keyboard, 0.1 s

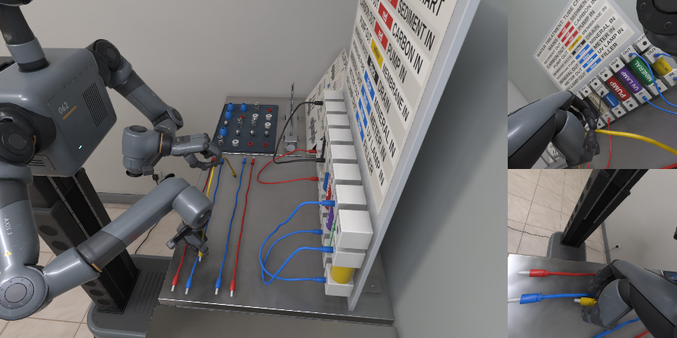R -177 758 512, 30 94 -13, -67 30 68, 25, tips 17 26 123, 25 68 124, 6 67 124, -14 67 121. L -126 583 675, 56 82 10, -82 57 -12, 0, tips 17 -36 108, 24 -49 109, 6 -45 64, -14 -43 56. Base. Camera 791, -2 67 74, 100 3 0

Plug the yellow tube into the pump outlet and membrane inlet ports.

R> x16 thumb 0 -2 0 index 0 2 0 middle 0 2 0 ring 0 1 0
